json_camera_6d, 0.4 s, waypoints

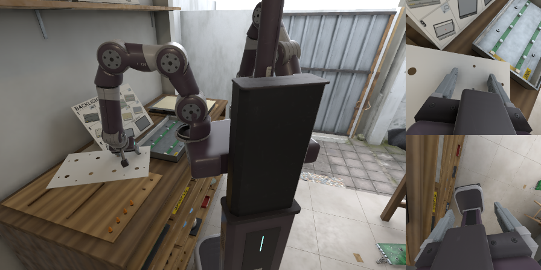R 199 -76 1105, 1 87 50, 98 -11 16, 94. L -339 77 967, -9 35 93, 99 -10 13, 71. Base. Camera 637, -1 -87 -50
{"right": {"position": [0.199, -0.076, 1.105], "rotation": [-0.192, -0.484, 0.854, 0.981, -0.108, 0.159], "gripper": 0.094}, "left": {"position": [-0.339, 0.077, 0.967], "rotation": [-0.137, -0.931, 0.337, 0.987, -0.098, 0.130], "gripper": 0.071}, "base": [0.000, 0.000, 0.000]}

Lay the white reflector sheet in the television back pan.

{"right": {"position": [0.199, -0.076, 1.105], "rotation": [-0.192, -0.484, 0.854, 0.981, -0.106, 0.160], "gripper": 0.094}, "left": {"position": [-0.281, 0.008, 1.086], "rotation": [-0.423, -0.874, 0.242, 0.839, -0.276, 0.468], "gripper": 0.061}, "base": [0.000, 0.000, 0.000]}
